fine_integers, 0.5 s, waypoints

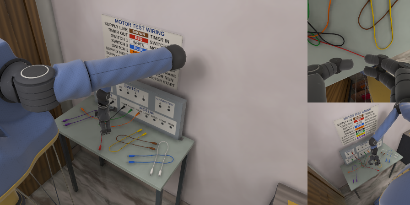R 501 -153 95, -7 6 -100, -66 -75 0, 22, tips 0 -23 158, 15 21 160, -15 22 160. Camera -417 -861 1178, 73 30 -61, 41 -91 3
50103,-15312,9471,-29031,11046,1374,2242,0,-2310,15847,1517,2144,15986,-1517,2220,15990

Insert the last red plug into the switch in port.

46432,-15788,8507,-31343,-236,1625,2242,0,-2366,15875,1517,2179,15968,-1517,2231,16008
